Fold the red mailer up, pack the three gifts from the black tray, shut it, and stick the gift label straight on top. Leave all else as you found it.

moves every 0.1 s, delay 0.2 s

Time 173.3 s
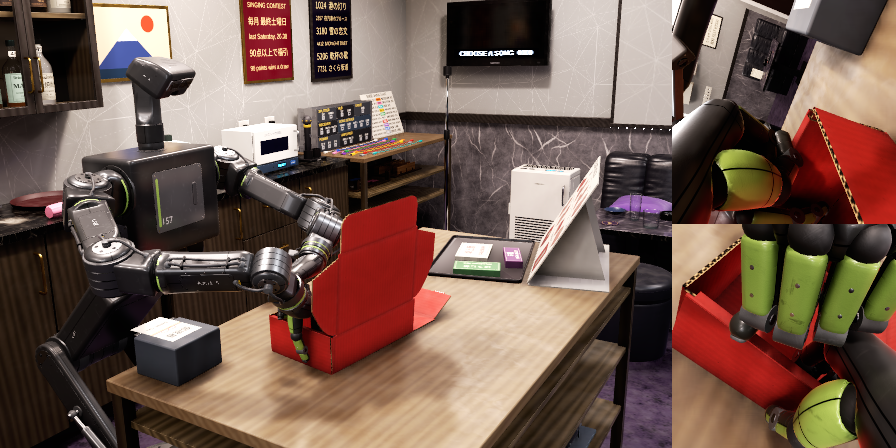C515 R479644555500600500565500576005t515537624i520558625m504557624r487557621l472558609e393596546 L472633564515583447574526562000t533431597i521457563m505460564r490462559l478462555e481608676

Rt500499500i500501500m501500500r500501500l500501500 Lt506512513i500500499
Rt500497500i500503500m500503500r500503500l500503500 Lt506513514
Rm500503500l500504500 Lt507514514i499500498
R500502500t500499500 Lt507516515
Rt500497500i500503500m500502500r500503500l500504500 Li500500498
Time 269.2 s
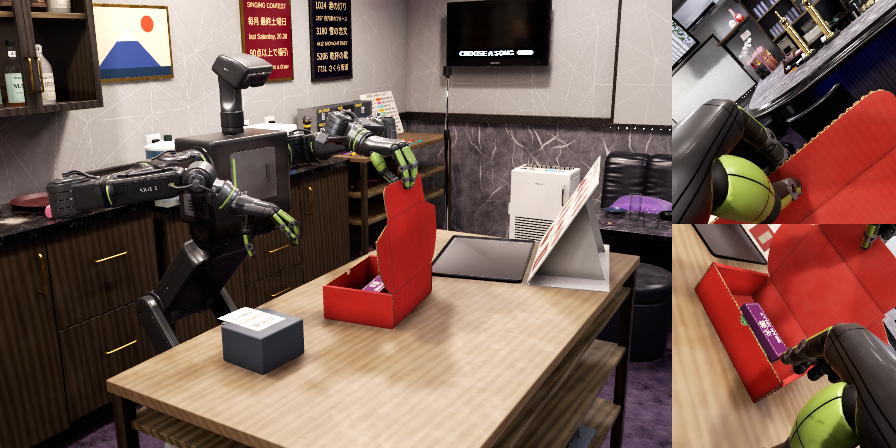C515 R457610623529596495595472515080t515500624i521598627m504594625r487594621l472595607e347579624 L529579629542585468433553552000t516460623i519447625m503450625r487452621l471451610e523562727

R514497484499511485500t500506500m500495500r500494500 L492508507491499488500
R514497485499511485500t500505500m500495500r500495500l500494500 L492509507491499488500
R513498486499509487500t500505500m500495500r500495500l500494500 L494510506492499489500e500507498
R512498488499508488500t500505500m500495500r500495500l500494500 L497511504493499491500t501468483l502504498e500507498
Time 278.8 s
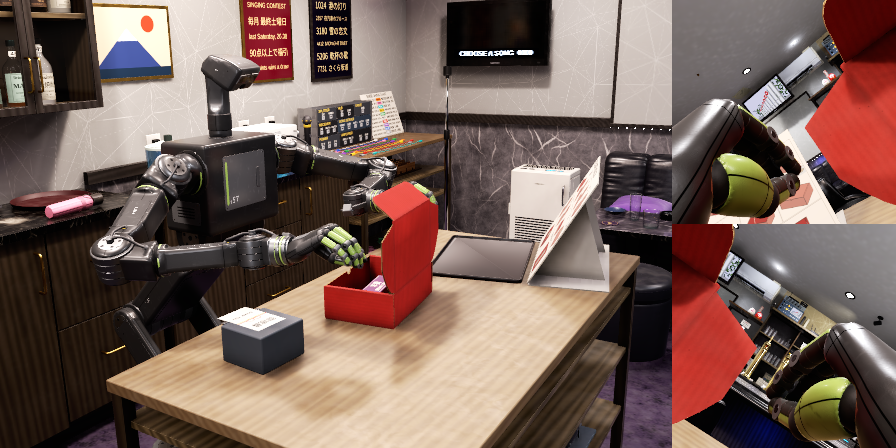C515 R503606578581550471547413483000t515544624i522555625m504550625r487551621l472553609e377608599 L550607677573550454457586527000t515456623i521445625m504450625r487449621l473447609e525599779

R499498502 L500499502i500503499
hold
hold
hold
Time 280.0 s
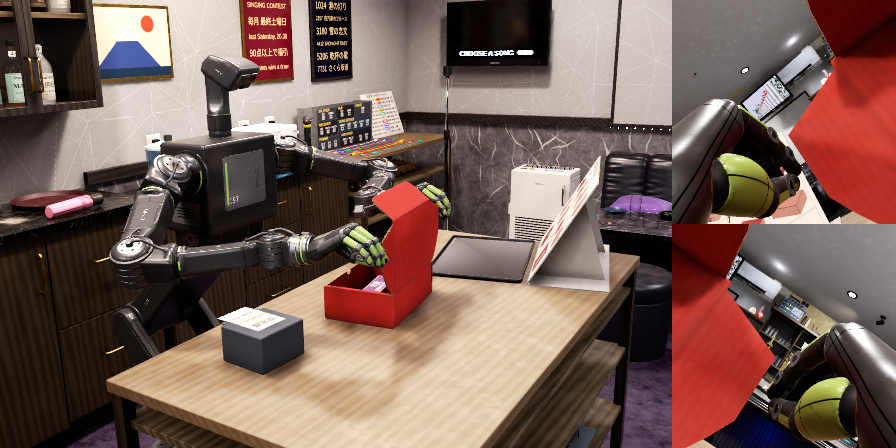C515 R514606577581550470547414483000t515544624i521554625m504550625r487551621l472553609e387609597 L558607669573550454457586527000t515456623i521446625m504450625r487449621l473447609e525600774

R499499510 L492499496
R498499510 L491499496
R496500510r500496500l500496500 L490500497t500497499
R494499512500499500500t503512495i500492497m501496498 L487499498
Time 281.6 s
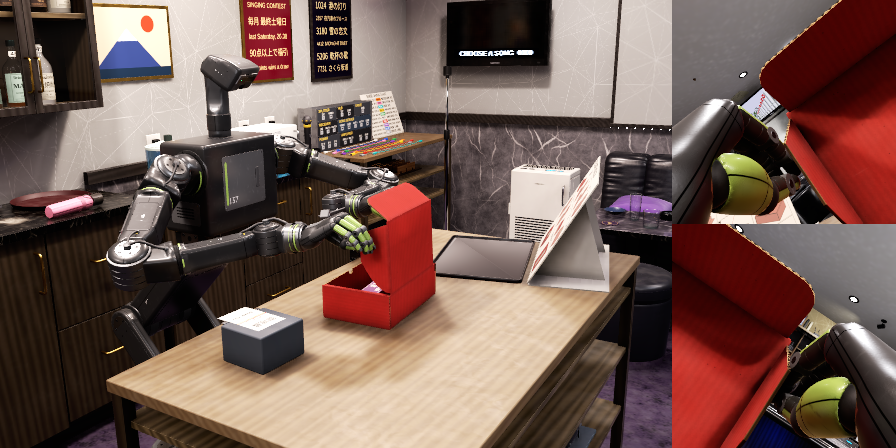C515 R509606600581550470547414483000t513551621i521552625m502551625r487551621l472553609e385611598 L535607660573550454458587527000t515456624i521446625m504450625r487449621l473447609e525604757

R473498503t503509495i500493497m502495498 L480499521e500502510
R467498490t502501499i500498500m501497499 L487499533e501498524
R469498479501499500500t501496501i500501501m501499500 L497498539500501501500i500501500e501493539
R482496477504495504500t500489502i500506502m499506501r500507501l499507502 L508496530501505506500t499506501i500495501m500493501r500493501l499493501
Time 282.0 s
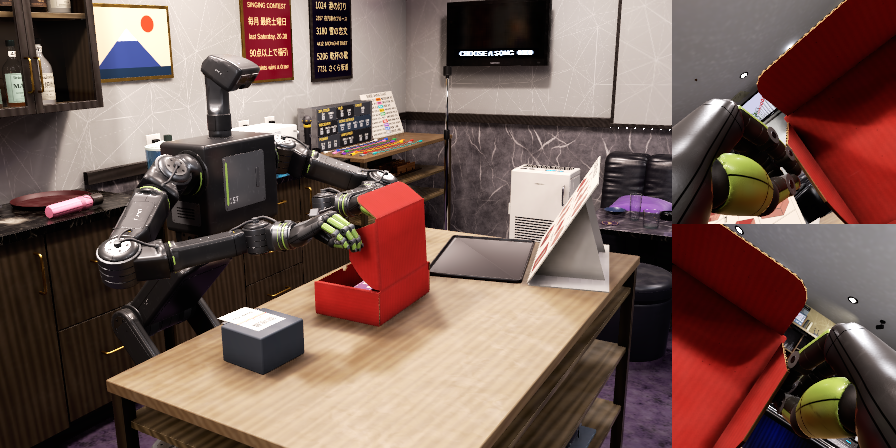C515 R500606603581550471547414483000t514550621i523552625m503551625r487551621l472553609e379609598 L528607665573550454458587527000t515456624i521446625m504450625r487449621l473447609e524606757

R495494479506491508500t500475502i502518502m498521502r500515501l499518502 L514493518501509511500t499520501i501483501m500483501r500485501l498485501
R504493484507489510500t500470502i501523502m499527501r500526500l499522501 L516492508501511513500t500525501i500479500m499471502r500474501l500478501
R507492488508489510500t500472501i500520500m501518500r501519500l501521499 L515491503501511512500t500525500m500481500r500481500l500481500
R507492492507491508500t500484500i498513499m502512499 L511492501501509510500i499489499m500486499
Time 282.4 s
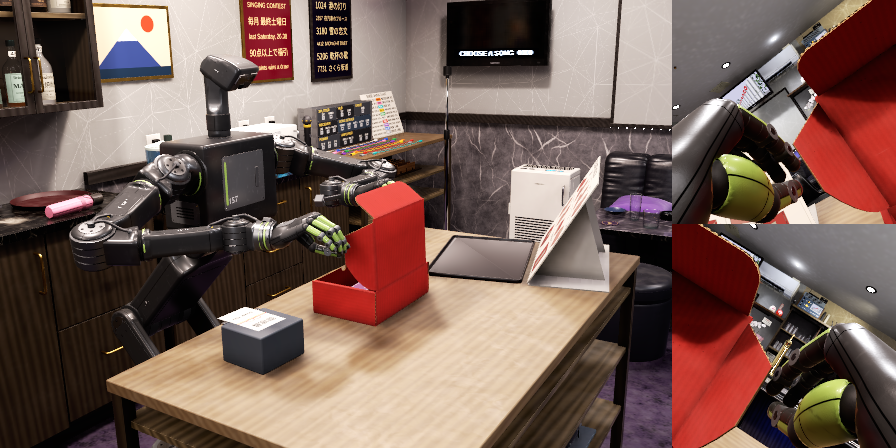C515 R494605594579558482555419482013t514535623i524563627m502563627r487561622l471564611e367600597 L532605676563558449451581532013t514466625i522436626m504439626r487439622l471437611e525601775

R505493495505493506500i498506498m501505499r500506500l502507499 L508494501501507508500r500494499l501492498
R504495497504494506500 L507495501501506507500t501502500
R504495497504495506500t501500500m500501499 L507495501501505506500
R505495498504495505500 L506495501500505506500l500499500
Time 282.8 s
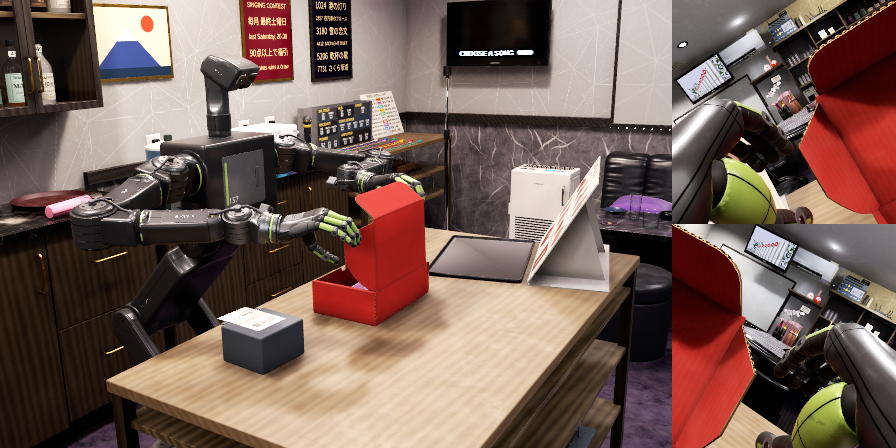C515 R497602591574567498566427482051t514514624i522580626m503579626r488578622l472581610e369588594 L536603675547568443445573541050t514486625i521422626m504421625r487422622l472420610e524593785

R504495497504495504500t501501501i499499500m501500500 L505495501500505506500
R504496497504495504500 L506496502500505505500
R503496496503496504500 L506496501501504505500
R503495495503496504500 L505496501501504505500
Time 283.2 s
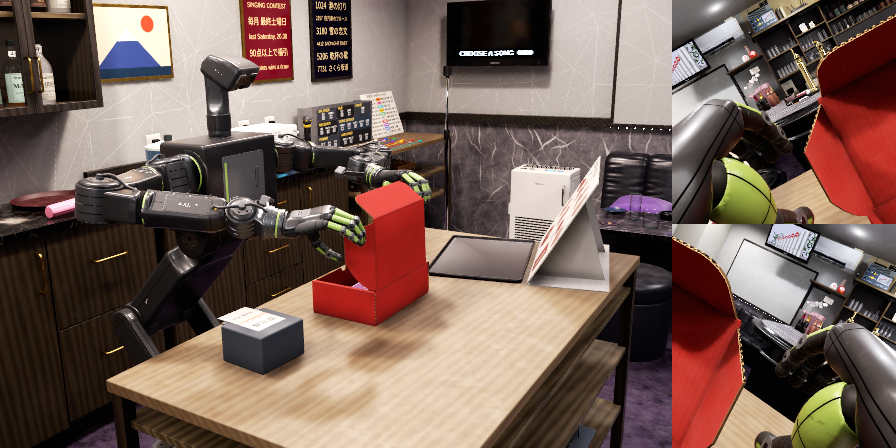C515 R499601590569572508572432483051t515514624i521580626m504579625r487579622l473582610e373575593 L538602675536572441442567546050t515486625i521421625m504420625r487421622l473418609e523590790

R503495494503496505500 L506496501500505505500
R506493492505494507500e525465508 L509495500501507508500
R509492491507491509500e530476507 L512493500502510512500
R510494490508488511500e535484507 L514492500502512513500
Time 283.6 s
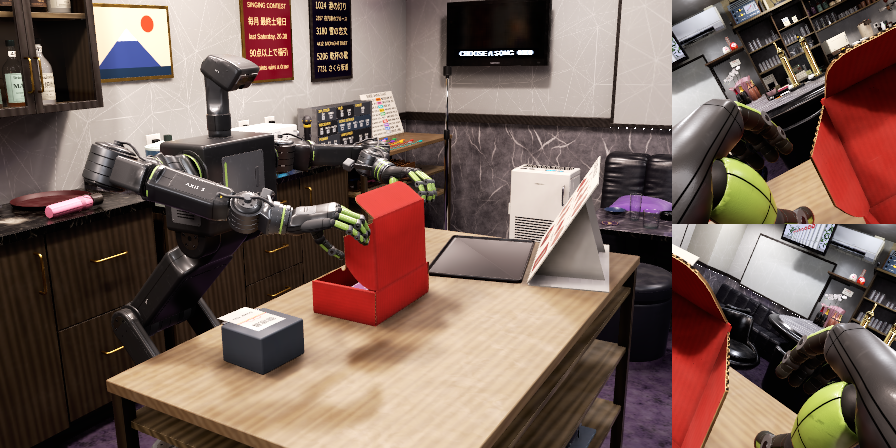C515 R500599588564575517577438484050t515514625i521579626m504579626r487579622l473582610e380558595 L541601675525576440440561552050t515486625i521421625m504420625r487421622l473418609e522587792

R511494490509488512500e539492506 L516491499501512513500e500477501
R519493490509490510500e545503505 L520492494501510512500
R526494490507492508500e550513506 L524493489501508510500
R528496492504495505500e544519506 L524495486500505506500
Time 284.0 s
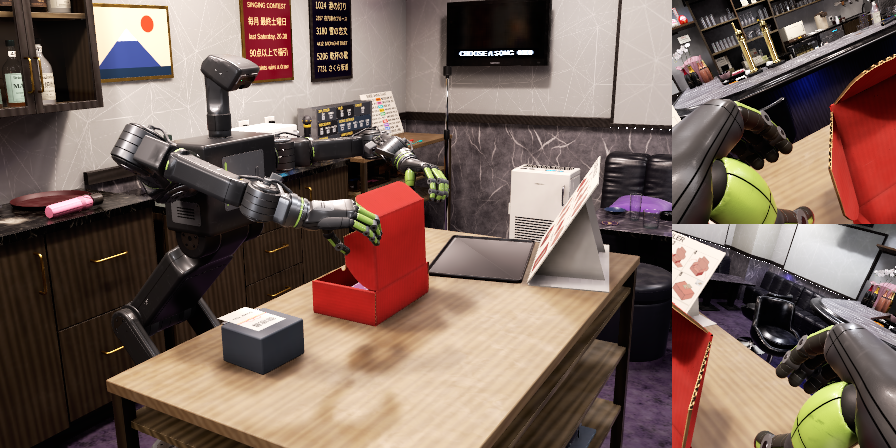C515 R505596583547580537587452492050t515514625i521579626m504579626r487579622l473582610e395551597 L547598674500580440439548564050t515486625i521421625m504420625r487420622l473418609e522578794

R524497494e532518505 L520497487
R514498497 L510498493
L502499498500500500500
L498499501
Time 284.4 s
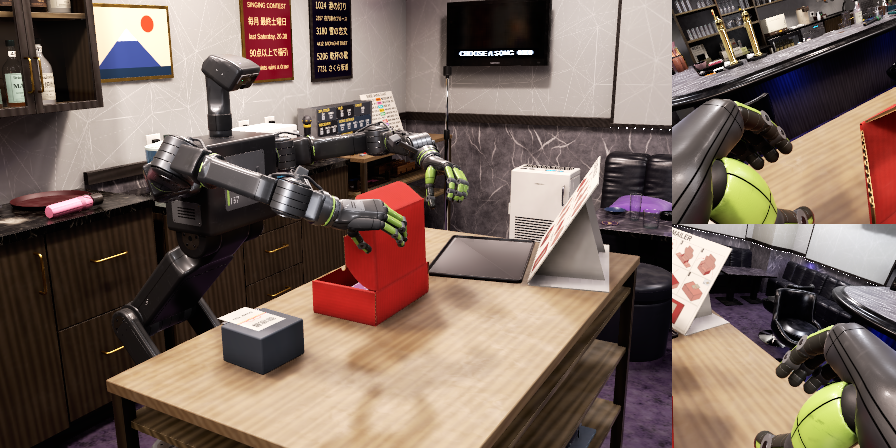C515 R516596580539581544591458495050t515514625i521579626m504579626r487579622l473582610e414558599 L557596667490580441440543568050t515486625i521421625m504420625r487420622l473418609e525574785

L498499501
R499499501500501499500 L499499500
R495500508500503500500 L496500494500503500500
R489499518500506500500e471491493 L490500487500506500500
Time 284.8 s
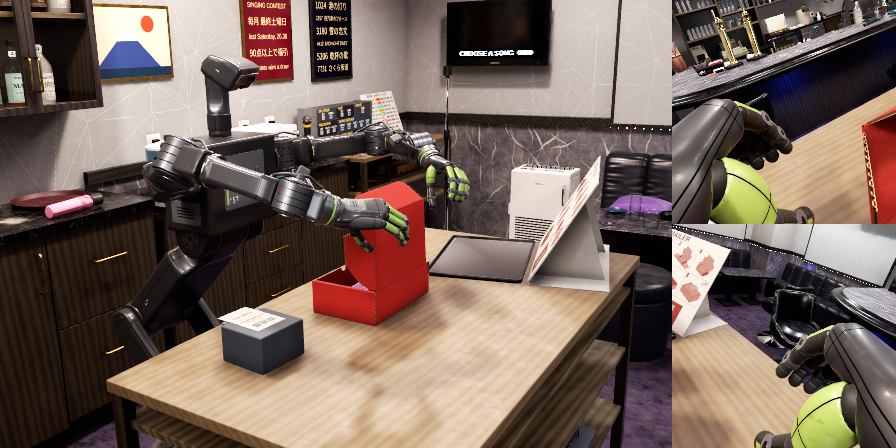C515 R516595580540580544590458495050t515514625i521579626m504579626r487579622l473582610e414558599 L557596667490580441440543568050t515486625i521421625m504420625r487420622l473418609e525574785

R484498527500508500500e461492491 L485499482500508500500
R482498532500508499500e462493493 L483498480500509500500
R486498530500506499500e472495497 L482499484500507500500
R490500526500503500500 L482500491
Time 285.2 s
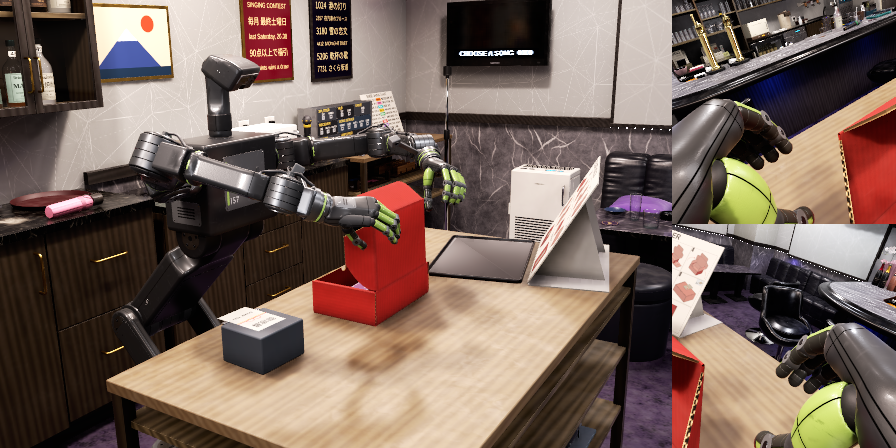C515 R512596588544580540590458486050t515514625i521579626m504579626r487579622l473582610e403555597 L552597661485580442447542573050t515486625i521421625m504420625r487420622l473418609e526575781

R494500522 L483500495
R495499520 L484498496
R496500519 L485499495
R498499517500500500500t501500500 L485499494
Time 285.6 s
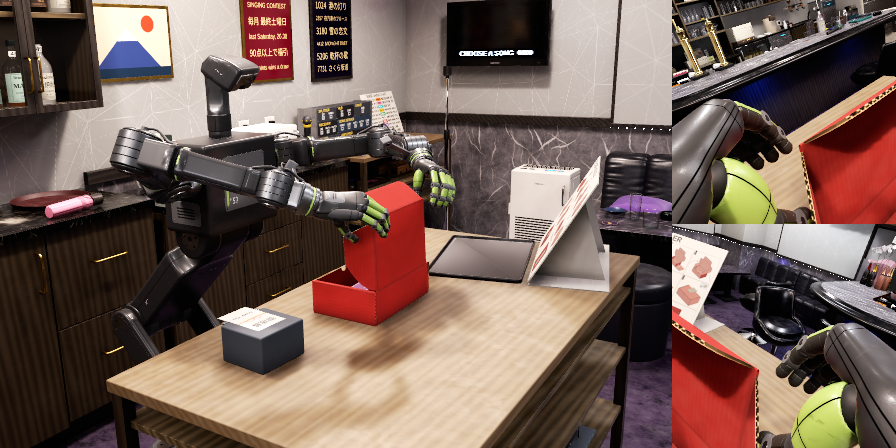C515 R509596599546580538589457482050t514514624i521579626m504579626r487579622l473582610e394552597 L545597657482580443450542575050t514486625i521421625m504420625r487420622l473418609e527575777

R500499515t502500500 L488499494e501496495
R501499513t503500500 L491499495e501495494
R501499509 L495499497t503500500
Rt504501500 L497499499
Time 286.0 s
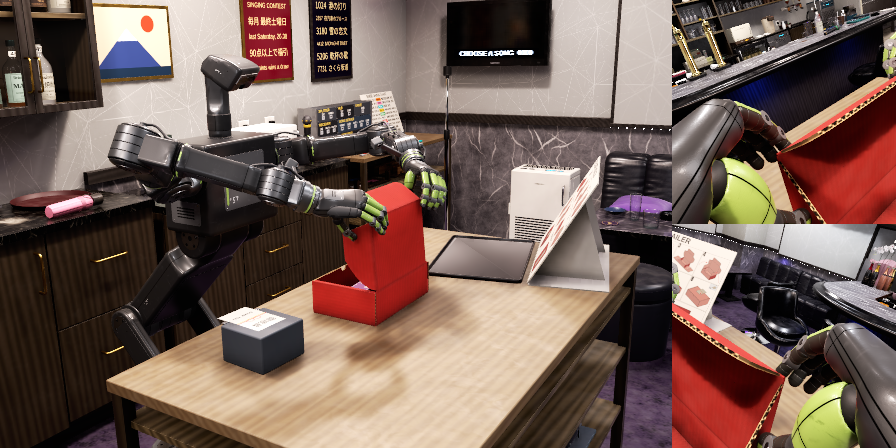C515 R509596605546580538589457482051t513514624i521579626m504579626r487579622l473582610e393550597 L539597655482580443450542575050t513486625i521421625m504420625r487420622l473418609e527573776

L498498500499500500500
Rt505501500 Lt503499500
L499499501t504498500
R498499502t505502500 L498500501t504498499
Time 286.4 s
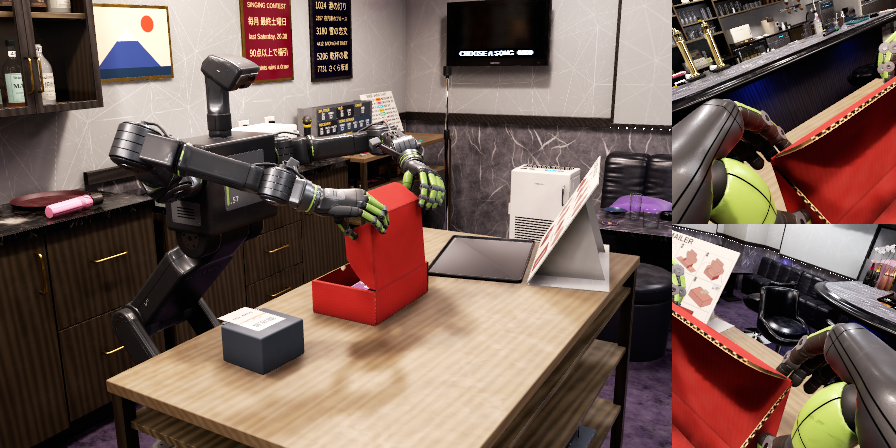C515 R509596607546580538589458482051t513513624i521579626m504579626r487579622l473582610e393549597 L539597654482580443450543575051t513487624i521421625m504420625r487420622l473418609e527572776

R493503506 L492503505
R486508511 L485508510t504498500
R482512515499499499500 L481511514500499499500
R480514516498499497500 L479513515499499497500
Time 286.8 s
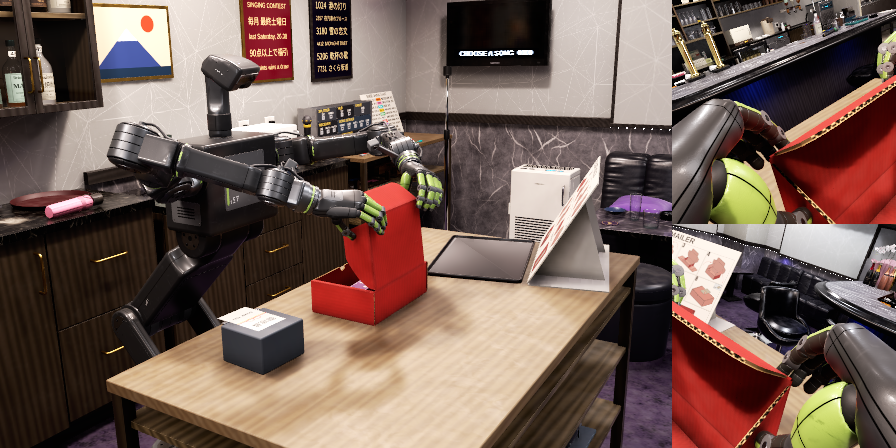C515 R507597608546580538589458482050t515514624i521579626m504579626r487579622l473582610e392549597 L537598656482580443450543575050t515486624i521421625m504420625r487420622l473418609e527573777

R480517516497500493500 L479516514496499494500
R480518515495500490500 L480518512494500491500
R482518512494500489500 L482519510494500489500t501501500
R485517510494499489500t501499501 L485518509494500489500
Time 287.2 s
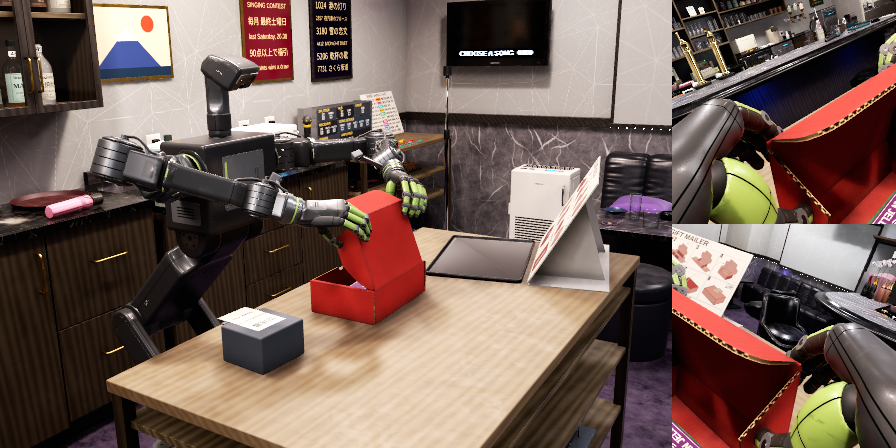C515 R499604615552578535586450485049t516516624i521579626m504579626r487579622l473582610e384556595 L528604662488578439452549573049t517484624i521421625m504420625r487420622l473418609e526579784

R488517509494499490500 L488518508494500490500t500502500
R491515508495500492500t501498500i500499499 L491516506494500492500
R493513506497500493500t501499500 L493514505495500493500
R494512505497500493500t500499500 L494513504496500494500t500501501
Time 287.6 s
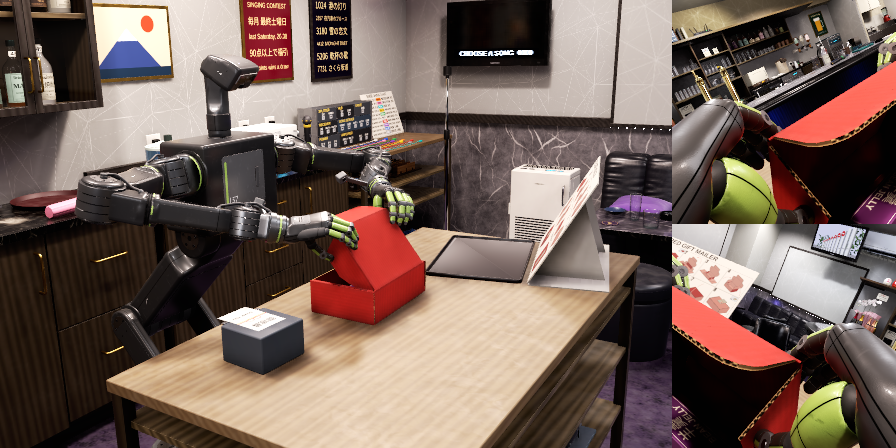C515 R494611618563573527577437491050t516515625i521580626m504579626r487579622l473582610e374575593 L522612665499573432461563568050t516485624i521421625m504420625r487420622l473418609e523593790

R493512504497500493500 L494513504496500494500
R494512503497500493500i501499500 L494513504496500494500t499500501
R495512502497500494500 L496513505496500494500
R496511501497500494500 L498512505497500494500
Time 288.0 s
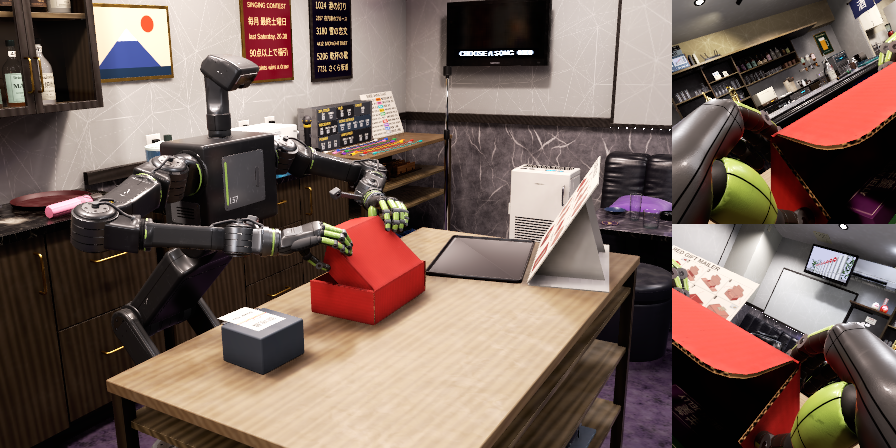C515 R491617620570568523571429495051t515514625i521579625m504579626r487579622l473582610e369589594 L520617667506568427467570563051t516486625i521421625m504420625r487420622l473418609e519603793

R495511500497500494500 L499512506497500494500
R494511497498501495500i499500501 L500511506497500495500
R496502493500501499500 L504502507499499499500t500500499
R500491490502500504500 L510492506502499504500e508480505
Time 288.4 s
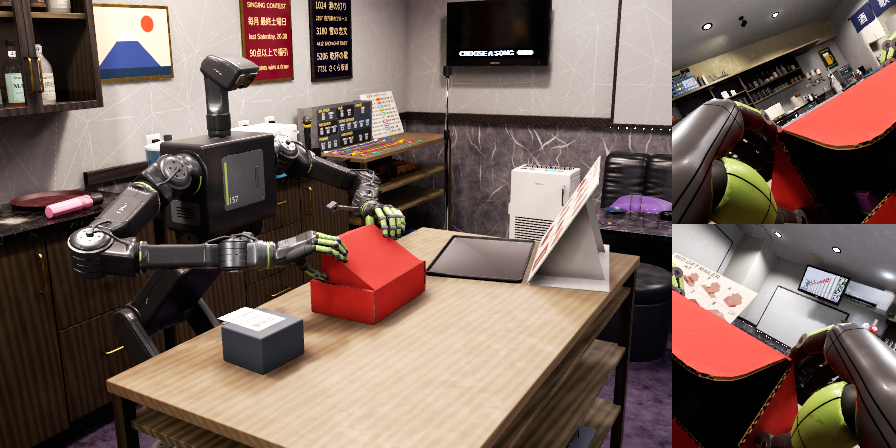C515 R489621620575563520565424499051t515514625i522579625m504579626r487579622l473582610e364604599 L519622669511563423474576559050t515485625i521419626m504420625r487420622l473418609e514612795

R503485490503499506500t499499500 L511486504504500506500i500503500
R502485491504500507500 L510485504504500506500
R500485492504500507500 L508484504504500506500i500503500
R499483487504501507500 L510483506504500507500
